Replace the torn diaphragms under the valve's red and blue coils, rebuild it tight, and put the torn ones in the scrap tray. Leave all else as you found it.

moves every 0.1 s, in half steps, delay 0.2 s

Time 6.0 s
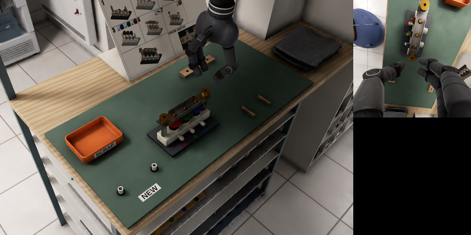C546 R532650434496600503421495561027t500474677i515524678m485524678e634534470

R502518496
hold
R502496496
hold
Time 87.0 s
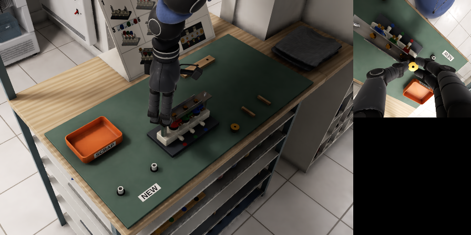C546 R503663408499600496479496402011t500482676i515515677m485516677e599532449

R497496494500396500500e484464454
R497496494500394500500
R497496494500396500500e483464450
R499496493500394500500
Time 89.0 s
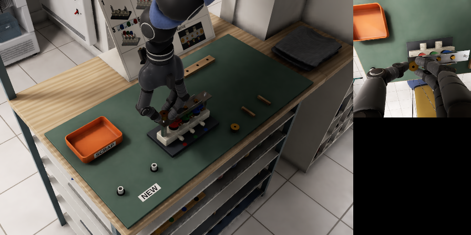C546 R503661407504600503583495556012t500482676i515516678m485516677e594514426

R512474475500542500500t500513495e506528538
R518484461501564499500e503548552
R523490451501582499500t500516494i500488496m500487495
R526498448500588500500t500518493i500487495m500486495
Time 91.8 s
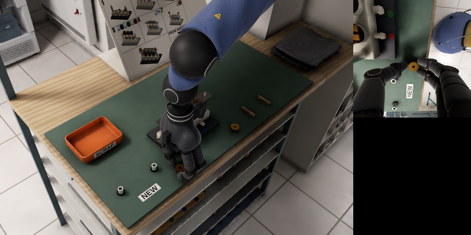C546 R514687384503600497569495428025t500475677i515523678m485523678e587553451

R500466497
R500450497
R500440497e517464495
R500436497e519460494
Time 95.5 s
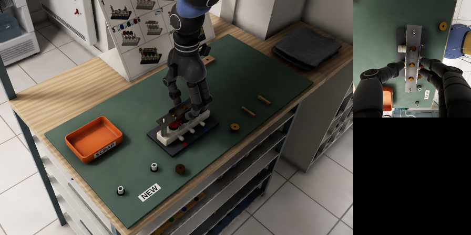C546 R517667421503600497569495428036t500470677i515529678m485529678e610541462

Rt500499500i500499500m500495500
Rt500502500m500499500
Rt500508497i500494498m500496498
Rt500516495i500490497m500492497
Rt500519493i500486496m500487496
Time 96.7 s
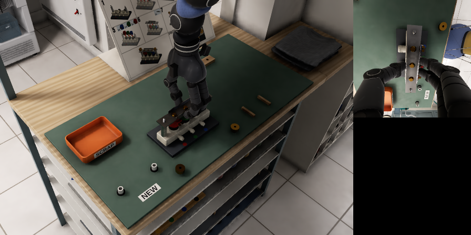C546 R517667421503600497569495428026t500475676i515524678m485524678e610541462

R514450503e524474499
R534464512e536484512
R557480526e557492526
R578486536e577496535
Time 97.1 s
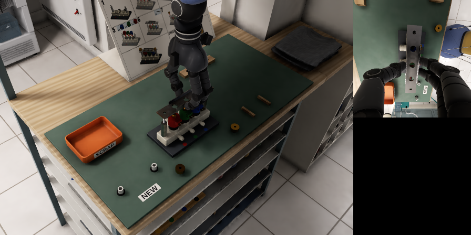C546 R518658421503600497569496428026t500475676i515524678m485524678e613535461

R594492541e589498540
R596492541e592500540
R596496541e595504537
R595500543e595508534
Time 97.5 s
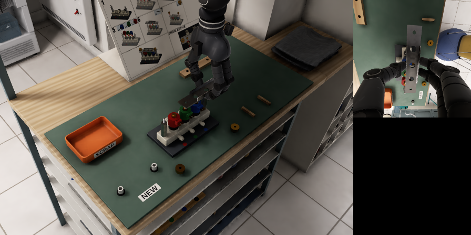C546 R533655429503600497569496428026t500475676i515524678m485524678e629533467

R595506543e594514533
R594516541e591520533
R588534538e581530531
R582550535e573538531
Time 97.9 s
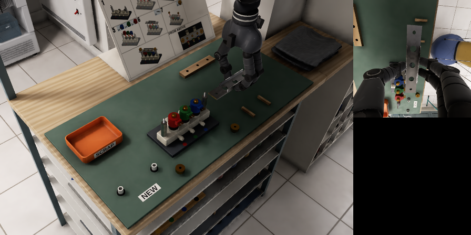C546 R554656438502600497569496428026t500475676i515524678m485524678e650534475

R566570529e550548530
R546582520e526554528
R528584509e505552523
R514574503e494546520
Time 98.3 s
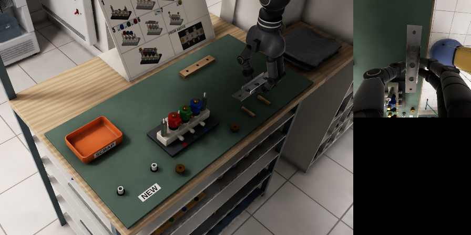C546 R571667446503600497569496428026t500475676i515524678m485524678e665542481

R504558499e491550520
R501542499e499560523
R501526499e506548519
Re505524509
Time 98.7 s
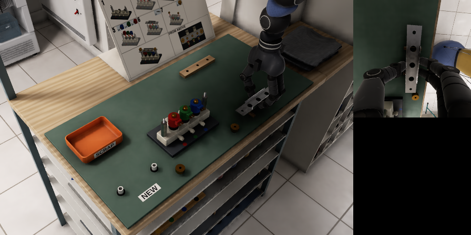C546 R574682448503600497569495428026t500475676i515524678m485524678e664552485

hold
hold
Rt500515495i500487496
R500496497t500507498i500494499m500494499
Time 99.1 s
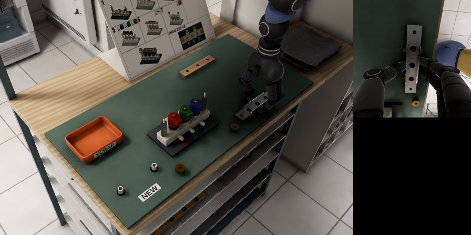C546 R575687448503600497569495428026t500476676i515524678m485525678e664557487

Rt500499500i500501500m500501500
Rt500498500i500502500m500502500
Rt500497500i500503500m500503500
Rt500497500i500504500m500504500
Rt500492500i500508500m500508500
Rm500506500
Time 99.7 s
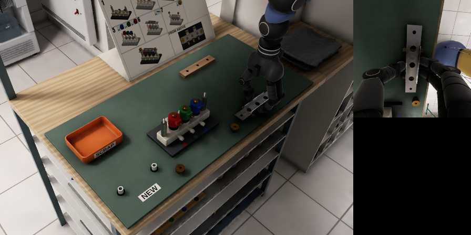C546 R575687448503600497569495428031t500473677i515527678m485527678e664557487

Rt500494500
R500486497m500502500
R500466497
R496440496
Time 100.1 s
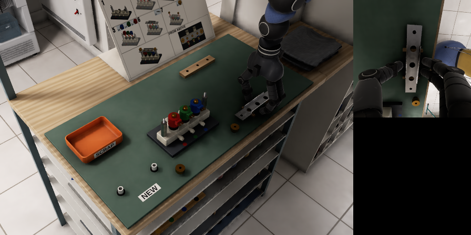C546 R575687448503600497569495428046t500465677i515534678m485534678e664557487

R493416493e515460486
R478402488500502500500e503448480
R460402480500504500500e481448477
R441418473500506497500e453456476
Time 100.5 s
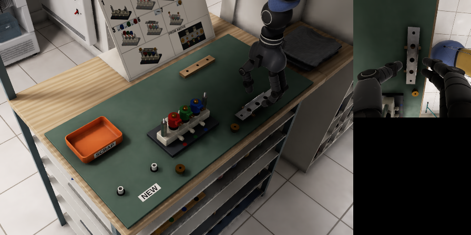C546 R574676448503600497569496428048t500464677i515535678m485535678e667552485

R422434466501510499500e430464475
R408458460501510499500e413474475
R402476457500510500500e405484474
R402490457500510500500e402494474
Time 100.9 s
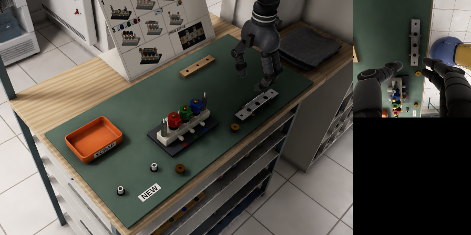C546 R562658443503600497565496424048t500464677i515535678m485535678e658541480

R402498457500512500500e403502473
R406502459501510501500e407508472
R411504460501510501500e413510472
R427508467501508501500
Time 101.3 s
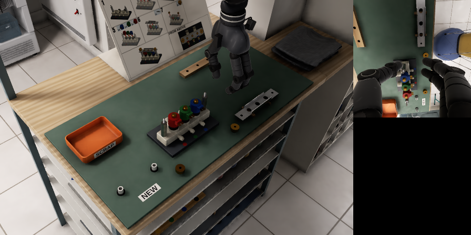C546 R541656435504600497559495419048t500464677i515535678m485535678e637538473

R451514477501506501500
R478514488
R495506494
hold
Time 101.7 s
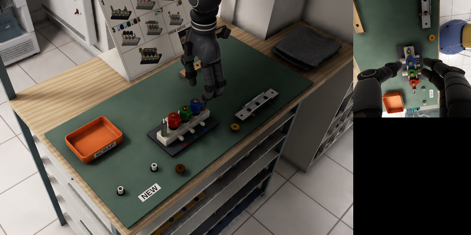C546 R526658428504600497554496416048t500464677i515535678m485535678e621540468

hold
R500500497
R499510499
R499522499
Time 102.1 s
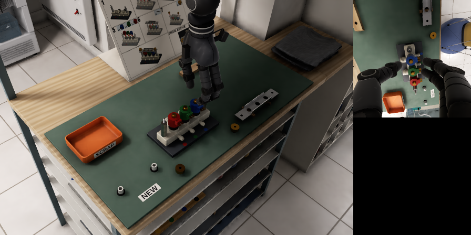C546 R525659428503600497554496416048t500464677i515535678m485535678e620541468

R500542497
R500554497
R500546497e490528510
R500526497e494516505
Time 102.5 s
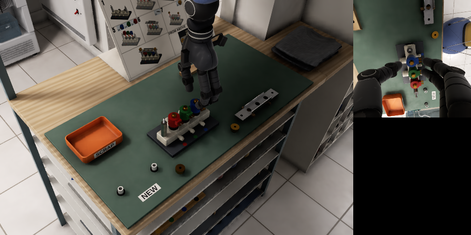C546 R525664428503600498554496416048t500464677i515535678m485535678e619544469

R502508496e498510504
Re500508503
hold
Rt500505500i500495500m500496500
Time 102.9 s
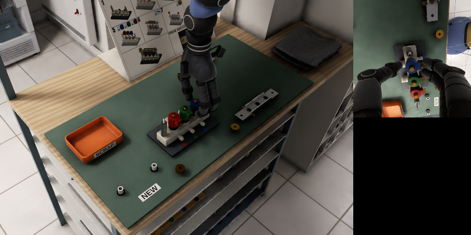C546 R525671428503600497554496416048t500464677i515535678m485535678e617548470

Ri500494500m500495500
R500498497t500505500i500494500m500495500
Rt500505500i500494500m500495500
Rt500505500i500494500m500495500
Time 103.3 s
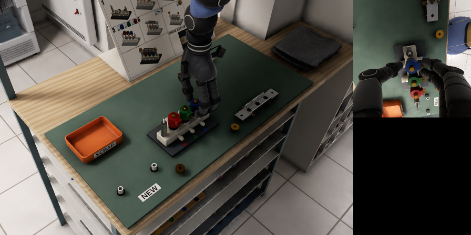C546 R525671428503600497554496416044t500466677i515532678m485533678e617548470

Rt500505500i500494500m500495500
Rt500501500i500499500m500495500
Ri500500499m500495500
Rm500495500
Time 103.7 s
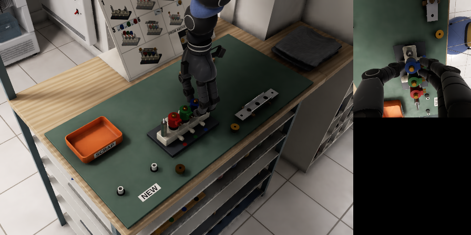C546 R525671428503600497554496416032t500472677i515526679m485526678e617548470

Rm500495500
Rm500495500
Rm500495500
Rm500495500
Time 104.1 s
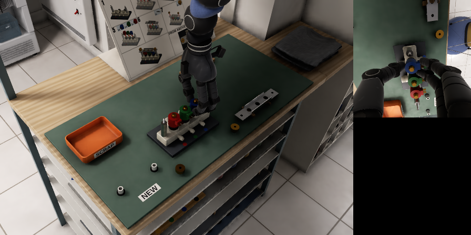C546 R525671428503600497554496416029t500472677i515527678m485520678e617548470

Rt500504499i500498499m500498499
Rt500510497i500493498m500494497
Rt500515495i500490497m500491496
Rt500516495i500489497m500489496
